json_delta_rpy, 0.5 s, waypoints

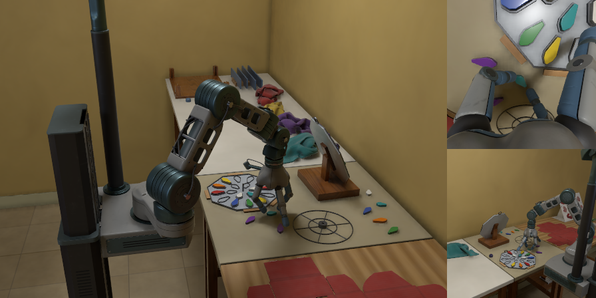R 446 32 29, 0 0 -100, 100 8 0, 35, tips 0 -27 157, 124 0 138, 0 27 158, -124 0 139. Base. Camera 20 -1304 884, 17 89 -42, 98 -19 0

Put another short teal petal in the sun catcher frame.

{"arm": {"position": {"x": -0.5, "y": -1.8, "z": -5.6}, "rotation": {"roll": 0.0, "pitch": 0.0, "yaw": -0.7}, "grip": 0.11, "thumb": {"thumb_x": 0.0, "thumb_y": 8.2, "thumb_z": 0.0}, "index": {"index_x": -0.3, "index_y": 0.0, "index_z": 0.6}, "middle": {"middle_x": 0.0, "middle_y": -9.8, "middle_z": 0.0}, "ring": {"ring_x": -0.1, "ring_y": 0.0, "ring_z": -0.2}}}
